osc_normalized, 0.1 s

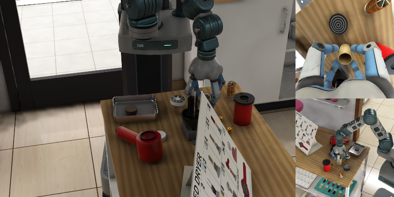R 532 209 66, 0 0 -100, 87 48 0, 56, tips 0 -37 157, 37 0 157, 0 38 158, -37 0 157. Base. Camera 1844 56 901, -84 -2 -53, -1 100 -3

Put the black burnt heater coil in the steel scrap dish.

[0.000, 0.000, 0.021, 0.000, 0.000, 0.000, 0.31, 0.000, 0.000, 0.000, 0.000, 0.000, 0.000, 0.000, 0.000, 0.000, 0.000, 0.000, 0.000, 0.000, 0.000, 0.000]
